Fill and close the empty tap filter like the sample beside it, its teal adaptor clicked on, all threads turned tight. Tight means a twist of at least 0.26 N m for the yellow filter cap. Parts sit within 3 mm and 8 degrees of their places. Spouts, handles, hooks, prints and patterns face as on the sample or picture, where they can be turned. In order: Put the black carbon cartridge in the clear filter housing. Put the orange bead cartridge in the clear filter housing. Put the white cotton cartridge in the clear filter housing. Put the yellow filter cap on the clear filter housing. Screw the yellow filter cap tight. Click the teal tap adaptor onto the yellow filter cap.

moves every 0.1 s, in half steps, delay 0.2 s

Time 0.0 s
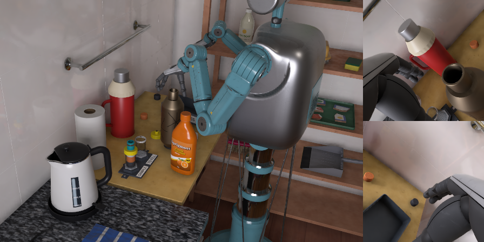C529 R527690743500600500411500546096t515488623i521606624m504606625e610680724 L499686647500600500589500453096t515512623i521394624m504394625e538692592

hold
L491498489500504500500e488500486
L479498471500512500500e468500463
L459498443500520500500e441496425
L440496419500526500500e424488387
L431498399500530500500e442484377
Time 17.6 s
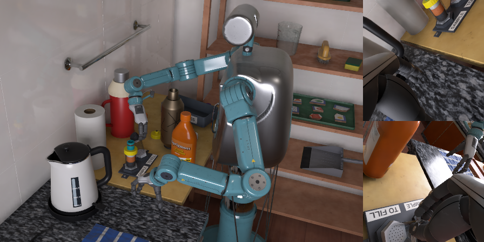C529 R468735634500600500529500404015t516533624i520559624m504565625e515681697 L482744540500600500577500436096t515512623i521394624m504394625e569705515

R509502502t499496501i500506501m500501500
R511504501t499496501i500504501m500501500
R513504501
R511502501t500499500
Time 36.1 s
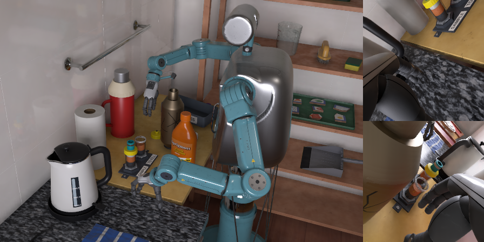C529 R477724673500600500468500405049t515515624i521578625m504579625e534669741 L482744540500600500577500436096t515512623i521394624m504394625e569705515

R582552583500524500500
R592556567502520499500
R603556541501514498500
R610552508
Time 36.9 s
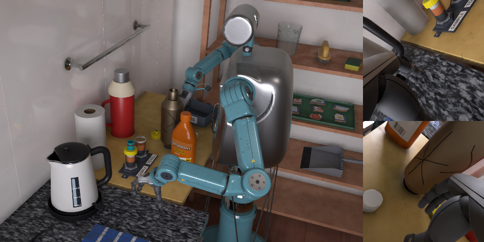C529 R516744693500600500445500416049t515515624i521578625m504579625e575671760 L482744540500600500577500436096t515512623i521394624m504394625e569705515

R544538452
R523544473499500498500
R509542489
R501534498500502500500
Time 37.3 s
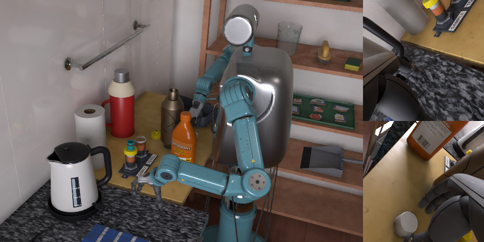C529 R529752681500600500448500415049t515515624i521578625m504579625e577677759 L482744540500600500577500436096t515512623i521394624m504394625e569705515

R500520500
R500510500
hold
hold
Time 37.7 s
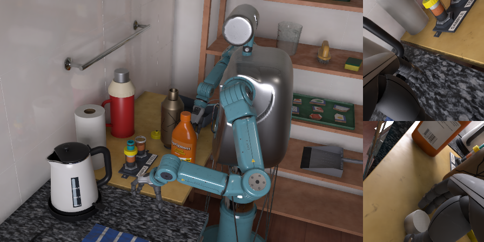C529 R529758681500600500447500415049t515515624i521578625m504579625e576681758 L482744540500600500577500436096t515512623i521394624m504394625e569705515

hold
Rt500505500i500495500m500495500
hold
Rt500505500i500495500
Rt500504500i500495500m500495500
Rt500504500i500495500
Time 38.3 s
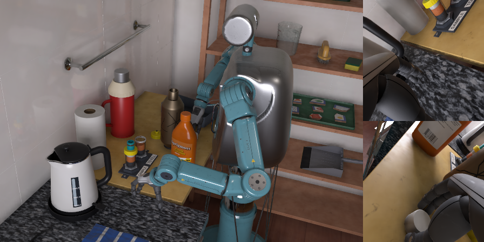C529 R529758681500600500447500415042t515518624i521575625m504575625e576681758 L482744540500600500577500436096t515512623i521394624m504394625e569705515

Rt500504500i500495500m500496500
Rt500501500i500495500m500495500
Ri500499500m501500500
Rt501507499i499496499m500499500
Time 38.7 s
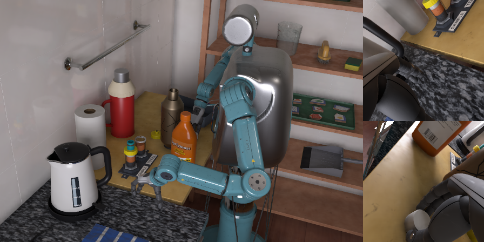C529 R529758681500600500447500415034t515522625i522570626m504570625e576681758 L482744540500600500577500436096t515512623i521394624m504394625e569705515

Rt501514497i499494498m500498499
Rt501516497i499491498m500496499
Rt501514497
R499488502500498500500t501514497i500490498m500494499
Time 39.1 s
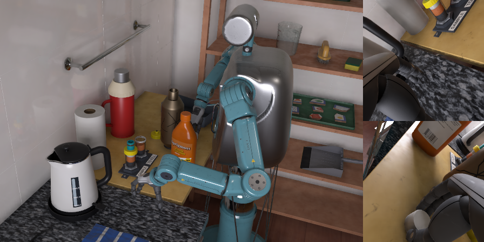C529 R529758681500600500447500415032t515522624i521569625m504570625e576681758 L482744540500600500577500436096t515512623i521394624m504394625e569705515

R494468508500496500500m500494498
R481452526500494500500
R459446551
R432444561500498500500e491450511
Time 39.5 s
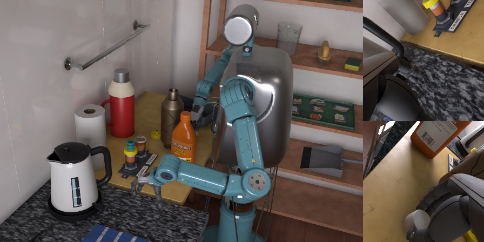C529 R528754682500600500449500414031t515523624i522568626m504570625e576679758 L482744540500600500577500436096t515512623i521394624m504394625e569705515

R411444559500498500500e472462504
R399442539500494500500
R393438512500492500500
R394434485500488500500
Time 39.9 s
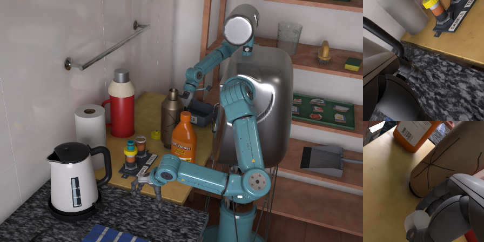C529 R513742694500600500451500413031t515523624i522568626m504569625e574670761 L482744540500600500577500436096t515512623i521394624m504394625e569705515

R398434465500484500500
R403436445500480500500
R411440428500476500500e388486445
R421450414500472500500e389486432
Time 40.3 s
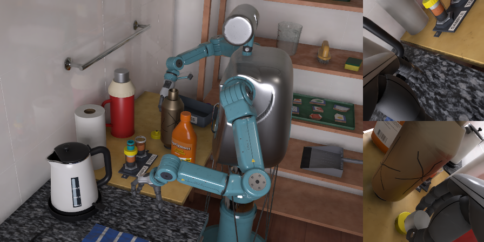C529 R491728690500600500460500408031t515523624i522568626m504569625e557668756 L482744540500600500577500436096t515512623i521394624m504394625e569705515

R432462401500466500500e396492420
R445474389500462500500e402498405
R457486379501460502500e410502395
R467498378501458502500e422506387
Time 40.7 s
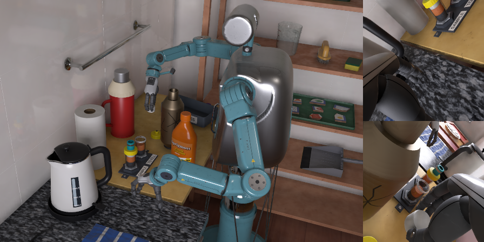C529 R476719674501600500478500402031t515523624i522568626m504569625e534666742 L482744540500600500577500436096t515512623i521394624m504394625e569705515

R479510383501458502500e435510383
R486520394500462500500e453514389
R493528410500466500500e466516395
R496536435499472502500e479518419
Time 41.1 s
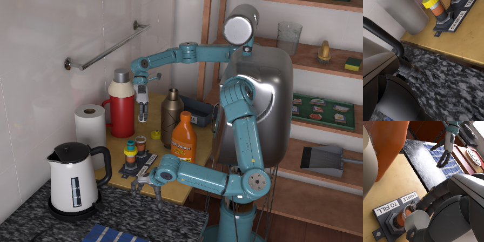C529 R469718649500600500509500400031t515523624i522568626m504569625e517667719 L482744540500600500577500436096t515512623i521394624m504394625e569705515

R498544463499482502500
R499544488500492500500
R499532498
R500520500
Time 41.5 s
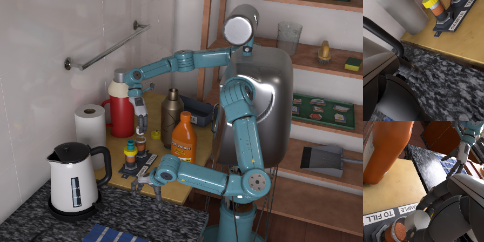C529 R468726634500600500529500404031t515523624i522568626m504569625e512671701 L482744540500600500577500436096t515512623i521394624m504394625e569705515

hold
hold
hold
R498502501
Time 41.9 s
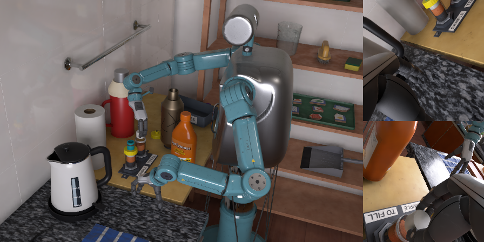C529 R468730634500600500530500405031t515523624i522568626m504569625e512674699 L482744540500600500577500436096t515512623i521394624m504394625e569705515

R498506501
R500508500
R500510500
R500510500
R500510500
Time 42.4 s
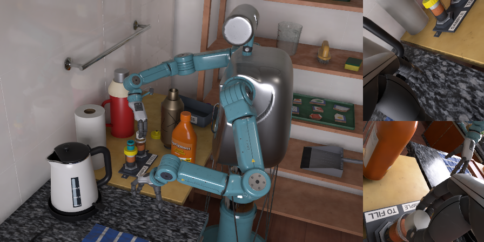C529 R468732634500600500530500405031t515523624i522568626m504569625e512674699 L482744540500600500577500436096t515512623i521394624m504394625e569705515

R500510500
R500510500
R499508498
R500506500
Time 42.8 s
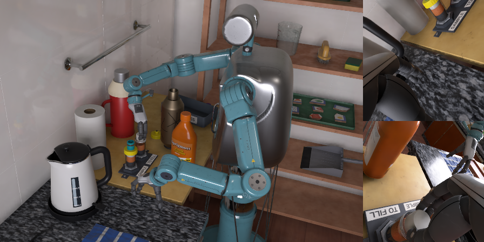C529 R468734634500600500530500405031t515523624i522568626m504569625e513675698 L482744540500600500577500436096t515512623i521394624m504394625e569705515

R500504500
hold
hold
Rt500511498i499493498m500496499
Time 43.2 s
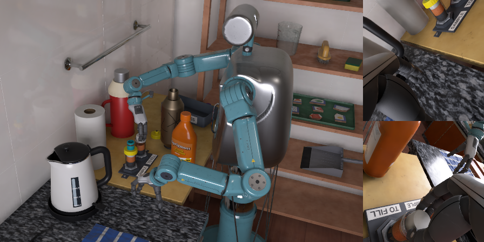C529 R468735634500600500530500405031t515523624i522568626m504569625e513676698 L482744540500600500577500436096t515512623i521394624m504394625e569705515

R500500500500498500500t500504500i500497500m500499500
Rt500499500i500501500m500501500
Rt500499500m500502500
Rt500499500i500502500m500502500
R500500500500498500500t500498500i500503500m500503500
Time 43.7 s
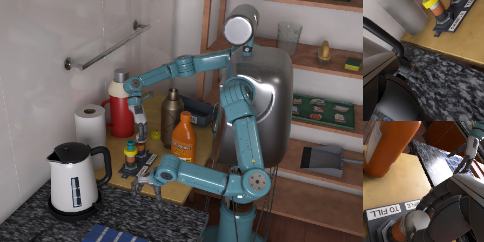C529 R468735634500600500531500405034t515521625i522569626m504570625e513676697 L482744540500600500577500436096t515512623i521394624m504394625e569705515

Rt500495500i500508500m500505500
Rt500494500i500508500m500507500
hold
hold
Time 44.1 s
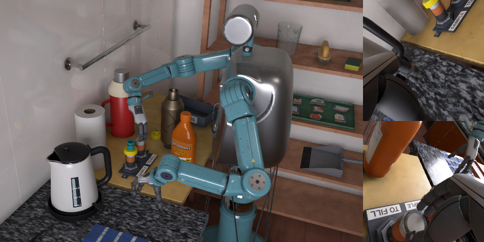C529 R468735634500600500531500405042t515518625i522575626m504575625e513676697 L482744540500600500577500436096t515512623i521394624m504394625e569705515

hold
R505482509500508500500t500496500i499504500m501503500
R509464523500516500500t500491500i499509500m501509500
R517458553500526500500t500491500i500509500m500509500e519478594
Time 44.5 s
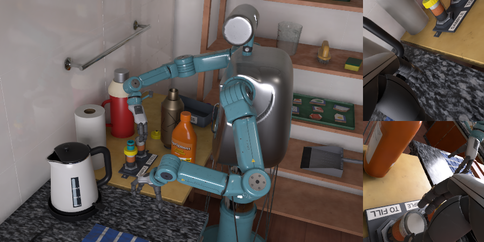C529 R468735634500600500531500405049t515515625i522579626m504579625e513676697 L482744540500600500577500436096t515512623i521394624m504394625e569705515

R526468582500536500500e535478621
R528496604500544500500e553490628
R523526610500548500500m500501500e565504617
R520552607499550498500e569516597
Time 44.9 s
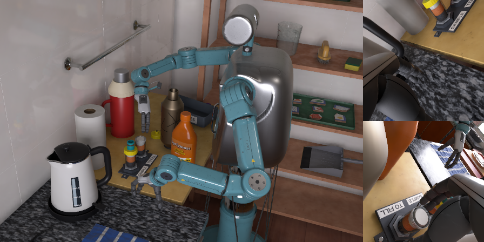C529 R472728647500600500509500400067t515506625i521588626m504588625e517672715 L482744540500600500577500436096t515512623i521394624m504394625e569705515

R518570599499550498500e570522578
R523574589500548500500e569520566
R533572578500542500500e566518556
R534566561500536500500
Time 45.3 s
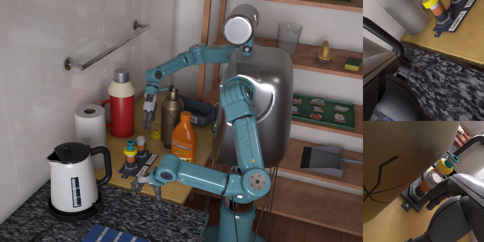C529 R476739669500600500473500404068t515505625i521588626m504588625e531675736 L482744540500600500577500436096t515512623i521394624m504394625e569705515

R530560546500530500500
R520556526500520500500
R509552510500510500500
R502540501
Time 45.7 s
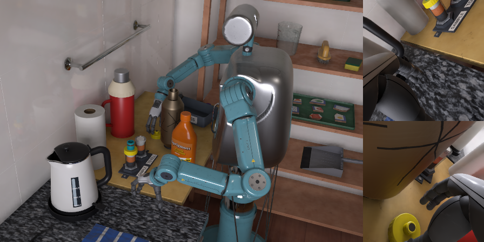C529 R483753681500600500450500414068t515505625i521588626m504588625e543679746 L482744540500600500577500436096t515512623i521394624m504394625e569705515

R500526500
R500514500
hold
hold
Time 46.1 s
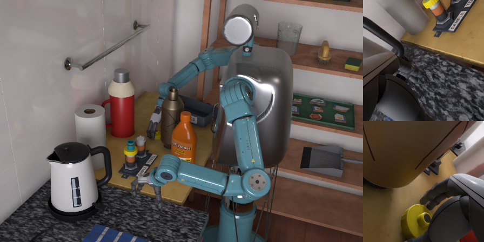C529 R483760682500600500447500415068t515505625i521588626m504588625e544683745 L482744540500600500577500436096t515512623i521394624m504394625e569705515

hold
Rt500503500i500497500m500495500
hold
Rt500503500m500495500
Rt500503500i500497500m500495500
Rt500503500i500497500m500495500
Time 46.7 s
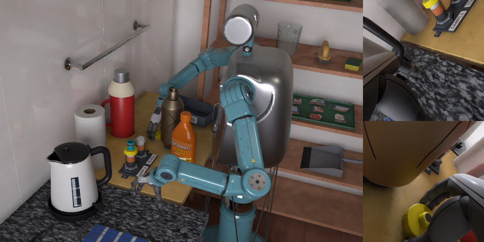C529 R483760682500600500448500415064t515507625i521586626m504585625e544683745 L482744540500600500577500436096t515512623i521394624m504394625e569705515

Rt500503500i500497500m500495500
Rt500503500i500496500m500495500
Rt500503500i500496500m500495500
Rt500499500i500496500m500499500
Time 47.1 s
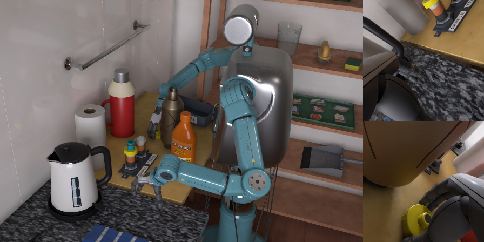C529 R483760682500600500448500415056t515510625i521583626m504579625e544683745 L482744540500600500577500436096t515512623i521394624m504394625e569705515

Ri500495500
Ri500494500m500501500
Ri500494500
Ri500498500m500499500
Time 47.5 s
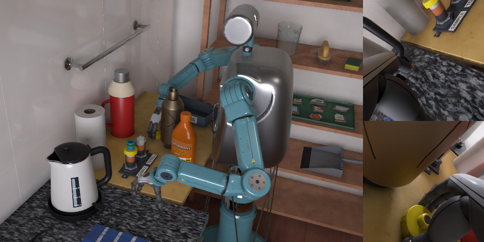C529 R483760682500600500448500415053t515510625i521578626m504577626e544683745 L482744540500600500577500436096t515512623i521394624m504394625e569705515

Rt501509499i500495499m500496499
Rt501518498i499490497m500494498
Rt501523497i499486497m500493498
R499488498t501521497
R498468499500498500500t501522497i500484497m500492499
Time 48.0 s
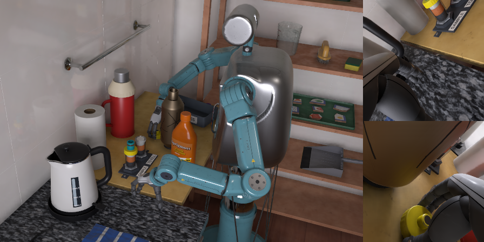C529 R483760682500600500448500415050t515511624i521575626m504576625e544683745 L482744540500600500577500436096t515512623i521394624m504394625e569705515

R495442495500492500500
R489416491500484500500e488458508
R479402477500476500500e470454496
R465400458500466500500
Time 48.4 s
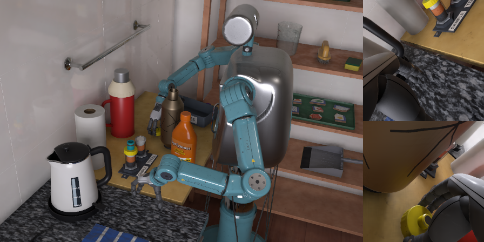C529 R483756681500600500449500414048t515512624i521574626m504575625e544680746 L482744540500600500577500436096t515512623i521394624m504394625e569705515

R463408436500458500500
R468416418500452500500
R477430405500448500500
R483442397500444500500
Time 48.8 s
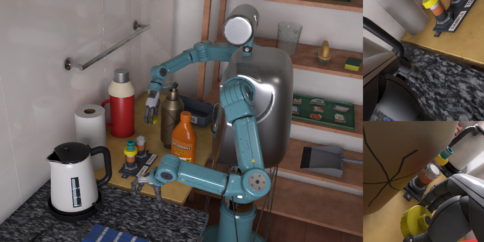C529 R477734673500600500471500404048t515511624i522574626m504575625e535672741 L482744540500600500577500436096t515512623i521394624m504394625e569705515

R484464394500442500500e427486392
R481490397500444500500
R478512410500448500500
R478528425500454500500
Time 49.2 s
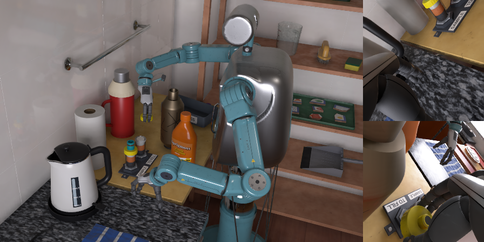C529 R473722652500600500511500401048t515511624i522574626m504575625e519669722 L482744540500600500577500436096t515512623i521394624m504394625e569705515

R483534447500464500500
R489538470501474502500
R494538487501484502500
R497530497
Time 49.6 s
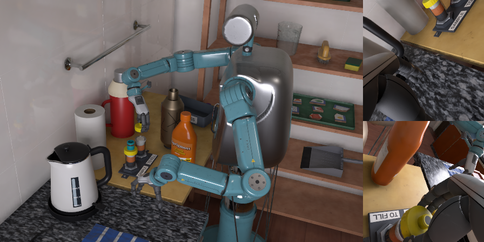C529 R468726636501600500544499410048t515511624i522574626m504575625e511671696 L482744540500600500577500436096t515512623i521394624m504394625e569705515

R498518501
hold
R500502500
hold
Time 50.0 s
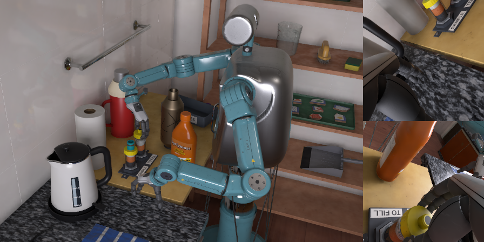C529 R468732634500600500550500413048t515511624i522574626m504575625e511674689 L482744540500600500577500436096t515512623i521394624m504394625e569705515

hold
R502502499
R503504497
R503506497
R501508498
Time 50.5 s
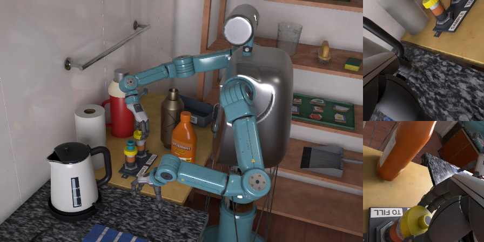C529 R468732634500600500550500413048t515511624i522574626m504575625e512674690 L482744540500600500577500436096t515512623i521394624m504394625e569705515

R500510500
R500512500
R500512500
R500510500
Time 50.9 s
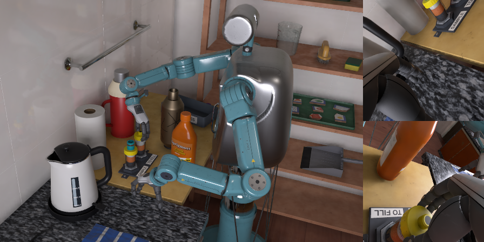C529 R468734633500600500550500413048t515511624i522574626m504575625e512675689 L482744540500600500577500436096t515512623i521394624m504394625e569705515

R500510500t502523497m501492498
R500508500
hold
hold
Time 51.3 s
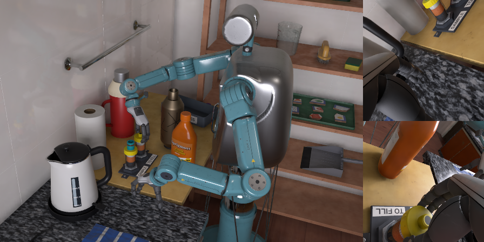C529 R468736634500600500550500413048t515511624i522574626m504575625e512676688 L482744540500600500577500436096t515512623i521394624m504394625e569705515

R500504500500510500500
R499504498500520500500
R500504500500528500500e501500539
R500504500500530500500
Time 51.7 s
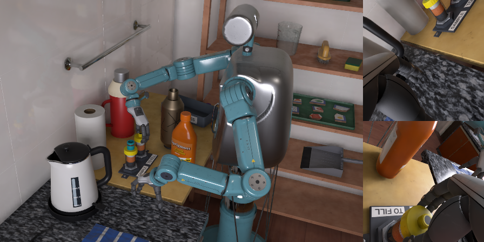C529 R468736633500600500546500411048t515511624i522573626m504575625e512676689 L482744540500600500577500436096t515512623i521394624m504394625e569705515

R500504500500530500500
R500506500500526500500
R500504500500516500500
hold
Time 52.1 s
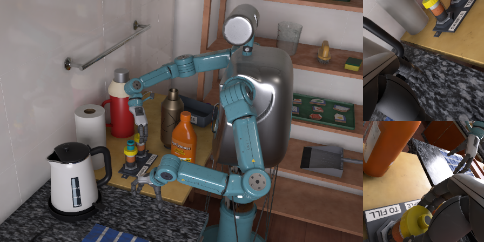C529 R468736633500600500527500404048t515511624i522573626m504575625e513676698 L482744540500600500577500436096t515512623i521394624m504394625e569705515

hold
Rt502517498i499489498m500494499 Lt500498501i500502501m500503500
R499502502t500506500i499496500m500498500 Lt500492501i500508501m500508500
Rt500499500i500501500m500501500 Lt500489501i500511501m500512500
Rt500499500i500501500m500501500 Lt500488500i500513500m500512500
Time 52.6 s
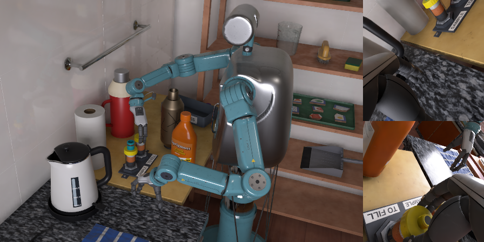C529 R468736633500600500522500403048t515511624i522573626m504575625e513677700 L482744540500600500577500436096t515512623i521394624m504394625e569705515

R499500502502500499500t500498500i500502500m500502500 Lt500496500i500501500m500501500
R499500502t500498500i500502500m500502500 L499498502t500488501i500507501m500504500
Rt500495500i500507500m500507500 L499486511t500496500i500502500
R499498502t500491500i500516499m500513500 L496472524500498500500m500505500
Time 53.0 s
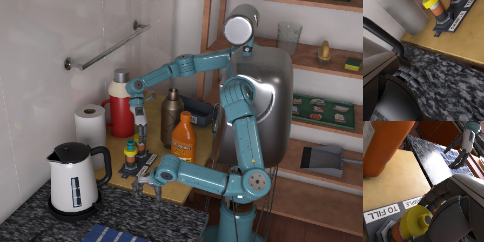C529 R468736633500600500522500403052t515509624i522576626m504577626e513676700 L482744540500600500577500436077t515499624i521408625m504407625e569705515

R502482508500502500500t500494500 L492462550500494500500i500501499m500504500
R505462517500506500500t500498500i499507500 L487462577500494500500t500487500i500507500m500505500
R513450544500514500500t500501500i499501500 L483464594500494500500t499500500i500501500m500501500
R519446574500520500500t500502500 L481466601502494499500t500502500
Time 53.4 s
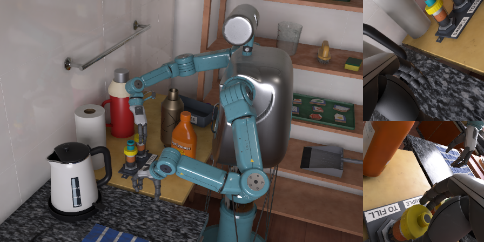C529 R468735634500600500522500402073t515502625i522590625m504589626e513676701 L481739546500600500578500438069t516495624i521410625m504410625e567705514

R524456597500524500500e539472614 L480466604504494499500m500499500e422522518
R525468609498524499500e550474610 L480466604503494497500e412524527
R525486616499520498500 L477466602503496497500e407522537
R522498619499514498500 L475466603504498499500t500501500e404522548
